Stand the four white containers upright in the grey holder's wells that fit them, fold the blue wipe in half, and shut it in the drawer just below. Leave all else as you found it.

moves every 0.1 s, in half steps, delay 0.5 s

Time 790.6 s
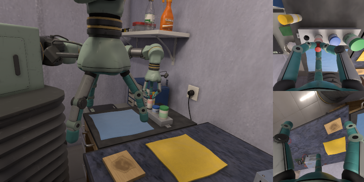C516 R484538323500600500541500591142t500418647i571541647m429541647e441489268 L523571463500600500585500447013t500513646i513492646m487493646e459516491

hold
hold
hold
Lt500491495i487507493m511506494
Lt500497498i496502498m504502498
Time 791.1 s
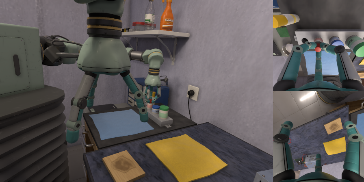C516 R484538323500600500541500591142t500418647i571541647m429541647e441489268 L523578462500600500585500447013t500513646i513492646m487493646e459516491

Lt500501500i501500500m499500500
Lt500502500i502499500m498499500
Lt500503500i503498500m497498500
Lt500504500i503498500m497498500
Lt500513500i510494500m490494500
Lm492495500
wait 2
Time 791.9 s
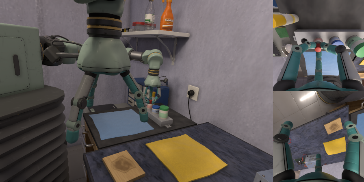C516 R484538323500600500541500591142t500418647i571541647m429541647e441489268 L523578462500600500585500447017t500515646i515492647m485492646e459516491

L498492500
L498474500
L498452500
L499430508
L504426522
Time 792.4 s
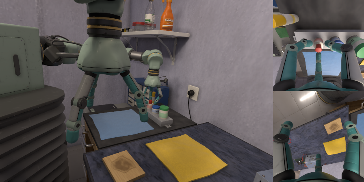C516 R484538323500600500541500591142t500418647i571541647m429541647e441489268 L523578462500600500585500447040t500528646i524486647m476487646e459516491

L513444555
L520472582
L523494604
L523502606
L521502588
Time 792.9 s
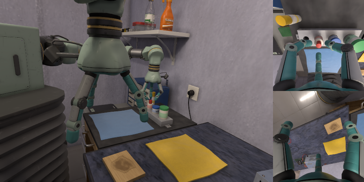C516 R484538323500600500541500591142t500418647i571541647m429541647e441489268 L523571463501600500585499447041t500529646i525486647m476486646e459516492

L515500564
L508498537
hold
hold
hold
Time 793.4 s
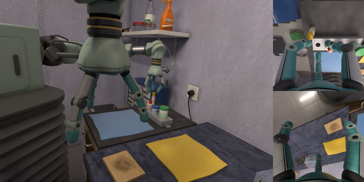C516 R484538323500600500541500591142t500418647i571541647m429541647e441489268 L528566481500600499585500447041t500529646i525486647m476486646e458515492

hold
L496514499t500495500i496502500m504502500
L495530497
L495540497t500499500i499501500m501500500
L495538497t500496499i494504498m505503498
L496524499t500499500i498501500m501500500
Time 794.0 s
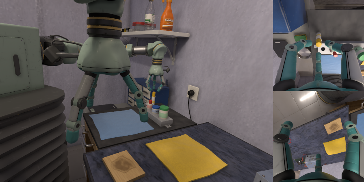C516 R484538323500600500541500591142t500418647i571541647m429541647e441489268 L530567488500600500585500447041t500529646i525486647m476486646e460515491

Lt500495499i494503498m505503499
L496500499t500492497i490506496m510506496
Lt500501501i501499501m499499501
hold
Li507496503
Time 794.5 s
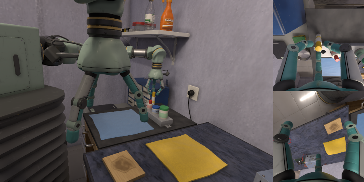C516 R484538323500600500541500591142t500418647i571541647m429541647e441489268 L530573487500600500585500447031t500524646i520489646m480489645e459516491

Lt500496500i498502501m502501501
hold
Lt500494500i495503500m504503500
Lt500495500i495503500m504503500
Lt500495500i495503500m504503500
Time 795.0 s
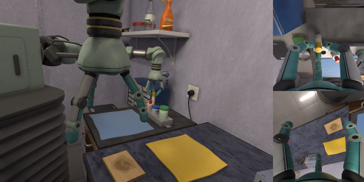C516 R484538323500600500541500591142t500418647i571541647m429541647e441489268 L529574487500600500585500447028t500522647i518489646m482489646e459516492

Lt500500499i499500500m504503500
Lt500501500m502501500
L498498498t500494498i492505496m506503497
Lt500488495i486509492m511506493
hold
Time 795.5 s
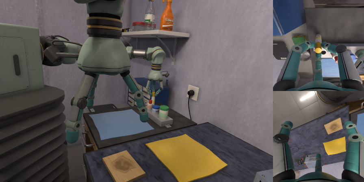C516 R484538323500600500541500591142t500418647i571541647m429541647e441489268 L529574487500600500585500447018t500516647i515491647m485492647e459516492

hold
hold
L498474498
L495450497
L481434481
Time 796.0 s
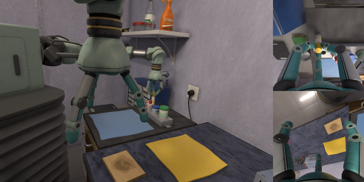C516 R484538323500600500541500591142t500418647i571541647m429541647e441489268 L529574487500600500585500447014t500515647i513492647m488493646e459516492

L462438464
L439458439
L427478427
L435500436
L454510455t500489495i486510492m512506494
L476512478t500488494i485511490m514507492
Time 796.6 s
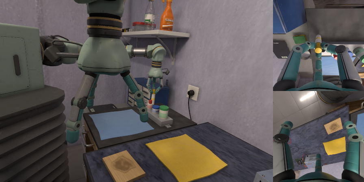C516 R484538323500600500541500591142t500418647i571541647m429541647e441489268 L529569487500600500585500447014t500515646i513492647m488493646e458515492

Lt500489495i486511492m512506494
Lt500491496i488510493m510505495
hold
hold
L498496498
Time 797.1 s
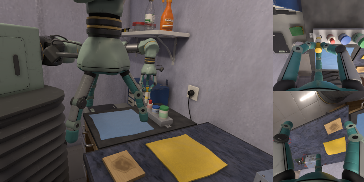C516 R484538323500600500541500591142t500418647i571541647m429541647e441489268 L517565475501600501585500447014t500515646i513492647m488493646e450512496

hold
hold
L500502500
L500510500
L500520500
L498526500
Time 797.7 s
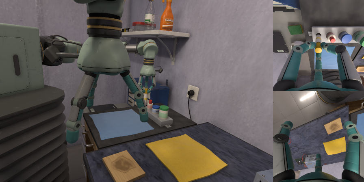C516 R484538323500600500541500591142t500418647i571541647m429541647e441489268 L516566473500600500585500447014t500515647i513492647m488493646e450512496

L498530498
L498532498
L498522498
hold
hold
Lt500489495i488511493
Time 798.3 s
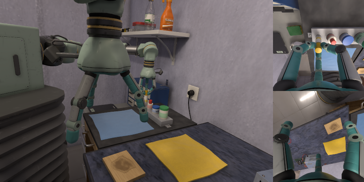C516 R484538323500600500541500591142t500418647i571541647m429541647e441489268 L517570474500600500585500447014t500515647i513492647m488493646e450512496

Lt500490495i489510493
L498498500
R498498500500490500500t500508500i493496500m507496500 Lt500495498i494505497m505503498
R498498498500470500500t500512500i490494500m510494500 Lt500500501i499500500m500501500
R498498498500440500500t500511500i490495500m510495500 L498488498t500502500i501499500m499499500
R496498499500410500500t500508499i491495499m509495499 L498470498t500503500i502499500m498498500
R496498501500390500500t500506500i491495500m509495500 L494448491t500503499i503498499m497498499
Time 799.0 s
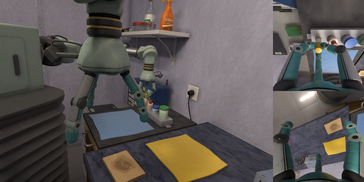C516 R484538323500600500541500591142t500418647i571541647m429541647e441489268 L517573473500600500585500447014t500515647i513492647m488493646e450513496

R496496499502380500500t500505500i491494500m509494500 L488432478t500507500i507496500m493496500
R496496499502376500500t500506500i490494500m510494500 L480430451t500515500i513493500m486492501
R498496498502374500500t500507500i490494500m510494500 L469442422t500513500m488493501
R498498498500374498500t500508500i490494500m510494500 L461454401
R498498500500374498500t500508500i490494500m510494500 L458464395
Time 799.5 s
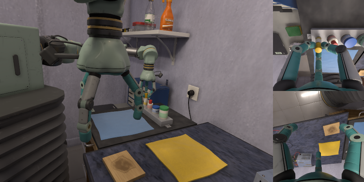C516 R484538323499600500515500599120t500431647i559534647m441534647e441488268 L517572474500600500585500447018t500517647i515491647m486492646e450513496

R496498501500386498500t500508500i490494500m510494500 L462472407
R496496501500404500500t500508500i489494500m511494500 L470478428
R498498498500434500500t500509500i489494500m511494500 L480486453
R498498498500464500500t500511500i489494500m511494500
Rt500512500i495497500m505497500
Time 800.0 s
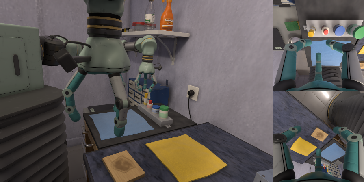C516 R484538323499600500434499575091t500442647i544525647m456525647e439483268 L513560463501600500585499447048t500532647i527484647m473485647e451512496

Rt500512500i495497500m505497500
Rt500512500
Rt500503499i493496498m507496498
Rt500511496i484491493m516491493
Rt500503499i497499499m502499499
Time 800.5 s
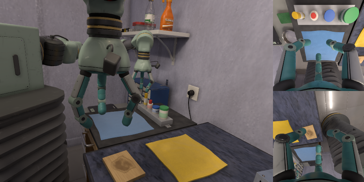C516 R484538323500600500402500521058t500455647i529517647m471517647e439481269 L507557449501600500585500447050t500533647i528484647m472484647e455513494

R496496499t500510498i493496497m507496497
R494496499t500498502i509505503m491505503
hold
Ri508505503m492505503
hold
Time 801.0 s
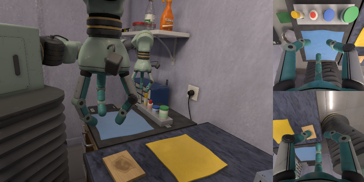C516 R484538323500600500402500520033t500470646i519511645m481511645e438481269 L507557449500600500585500447050t500533647i528484647m472484647e456513493

hold
hold
B498499505
B494498514
R496496499 B490496526
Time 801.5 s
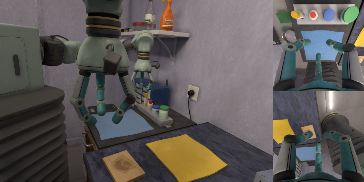C516 R483538323500600500402500520037t500472646i523513646m477513646e438481269 L507557449500600500585500447050t500533647i528484647m472484647e456513493

B485495537
B481493548
B477491557
L496496499 B475489566
B472488573
B470487579
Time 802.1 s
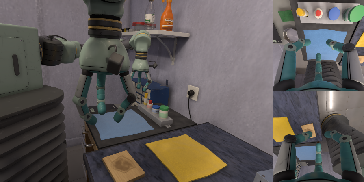C516 R483538327500600500401500516040t500472646i524514647m476514647e440481271 L503557453500600500587500450050t500533647i528484647m472484647e449513496

B468487583
B467486586
B466486587
B466485587
B467486585
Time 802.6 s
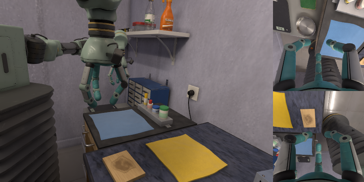C516 R477538348500600500400500496040t500472646i524514647m476514647e446481285 L471557476500600500595500469050t500533647i528484647m472484647e409513507

B469486582
B470487578
B472488572
B475490564
B479492555
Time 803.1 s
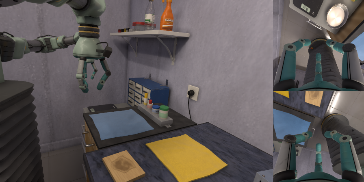C516 R460538377500600500406500467040t500472646i524514647m476514647e449481307 L417557497500600500600500498050t500533647i528484647m472484647e350513509

B482493546
B486495536
B491496525
B495498513
hold
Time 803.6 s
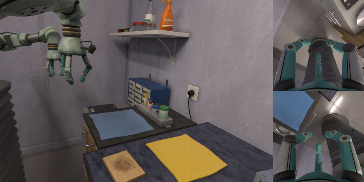C516 R440538396500600500417500444040t500472646i524514647m476514647e447481326 L367556502501600500597499524050t500533647i528484647m472484647e299513496

hold
hold
hold
R497500496 L497496496
R499514496501494496500
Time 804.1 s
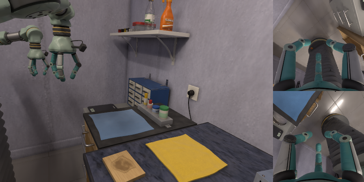C516 R429538404500600500424500435040t500472646i524514647m476514647e445481335 L345556500500600500594499535050t500533647i528484647m472484647e278513486

R502532498500486490500
R506558499501476484500
R506578499501468480500
R508592499502462475500
R508596499504460473500
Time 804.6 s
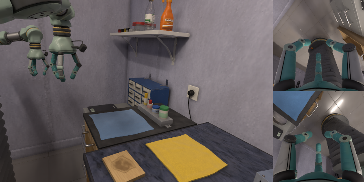C516 R429538404500600500424500435040t500472646i524514647m476514647e445481335 L345557500500600500594500535050t500533647i528484647m472484647e278513486

R508598499504458473500
R508598499504458473500
R510600496502458473500
R510600496503460471500
R510600498503460471500
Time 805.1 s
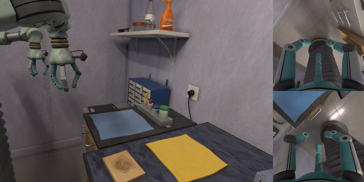C516 R431550404511599501437508423040t500472646i524514647m476514647e446485336 L345557500500600500594500535050t500533647i528484647m472484647e278513486

R508600499504460473500
R510600498502458473500
R512598500502460473500
R516594501502466477500
R521586507503476483500
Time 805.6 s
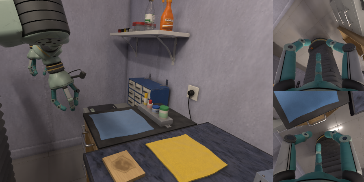C516 R434571404529595509465519408040t500472646i524514647m476514647e448494339 L345557500500600500594500535050t500533647i528484647m472484647e278513486

R526578510
R531570513
R528560512
R524548510
R520538509
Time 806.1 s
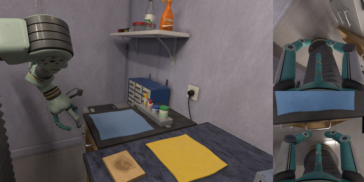C516 R437592405542588520496524403040t500472646i524514647m476514647e448505343 L345557500500600500594500535050t500533647i528484647m472484647e278513486

R515532508
R511520504
R506510501
hold
hold
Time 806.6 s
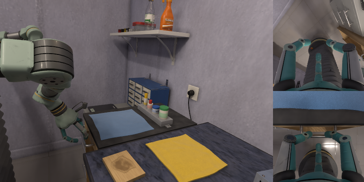C516 R442607408544587523502525403040t500472646i524514647m476514647e448517344 L345557500500600500594500535050t500533647i528484647m472484647e278513486

hold
R486496490498500502500t500504500i497498500m503498500
R471496483t500512500i490494500m510494500
R453496475495500507500
R438498468494500513500t500509497i488494495m511494496
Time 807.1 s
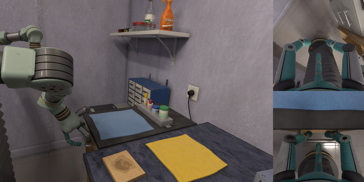C516 R445611409544586524502525403040t500472646i524514647m476514647e448521344 L345557500500600500594500535050t500533647i528484647m472484647e278513486

R422500456489500522500t500520490i475486485m523486486
R408498448486500527500t500527484i468482476m530483477
R398498444483500531500t500523487i472486480m526485480
R393494443483500531500t500516491i481493487m524486482
R393492443483500533500t500511494i485495491m520489486e500508498
